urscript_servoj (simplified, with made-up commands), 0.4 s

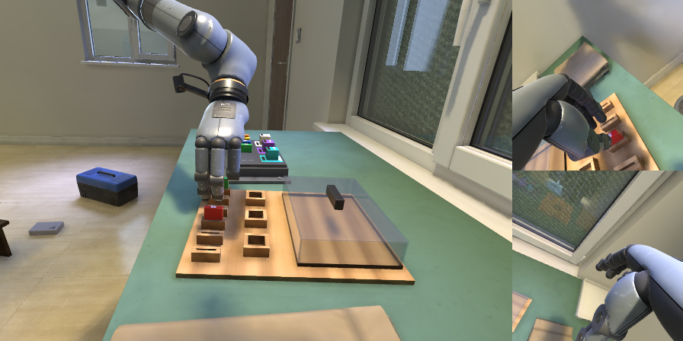R joints 104 48 -56 93 -102 99 -115, 505 20 1368, 0 0 -100, 100 0 0, 96, tips 17 -13 122, 29 106 124, 6 107 125, -18 107 121. L joints 1 65 -40 124 78 -44 -49, 363 164 862, 1 -9 -100, -15 98 -9, 16, tips 17 -31 124, 25 -63 124, 6 -63 124, -13 -40 66. Torso joints 773. Camera 476 -239 1054, -11 93 -36, 99 13 5
right: servoj([1.8139, 0.8436, -0.9828, 1.6268, -1.7877, 1.7350, -2.0107])
right: rq_move(0)
right: set_thumb([0.017, -0.013, 0.122])
right: set_index([0.029, 0.106, 0.124])
right: set_middle([0.006, 0.107, 0.125])
right: set_ring([-0.018, 0.107, 0.121])
left: servoj([0.0119, 1.1370, -0.6896, 2.1626, 1.3692, -0.7604, -0.8624])
left: rq_move(213)
left: set_thumb([0.017, -0.031, 0.124])
left: set_index([0.025, -0.063, 0.124])
left: set_middle([0.006, -0.063, 0.124])
left: set_ring([-0.013, -0.040, 0.066])
set_torso([0.773])

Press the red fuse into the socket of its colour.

right: servoj([1.8130, 0.8440, -0.9827, 1.6264, -1.7876, 1.7342, -2.0113])
left: servoj([0.0133, 1.1129, -0.7068, 2.1316, 1.3589, -0.7502, -0.8823])
